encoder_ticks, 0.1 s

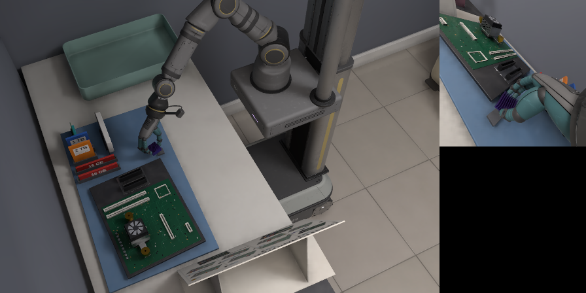R joints 25 35 33 106 10 11 -26, 545 92 60, -6 17 -98, 95 30 -1, 30, tips 13 17 105, 20 59 105, 6 59 105. Torso joints 515. Base. Camera 723 1065 1398, -23 -54 -81, -91 42 -2
2333,2442,2419,3257,2164,2173,1750,30,13,17,105,20,59,105,6,59,105,515,0,0,2048

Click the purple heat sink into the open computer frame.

1954,2423,2137,3191,2176,2158,2005,15,13,28,103,20,54,104,6,54,103,515,0,0,2048
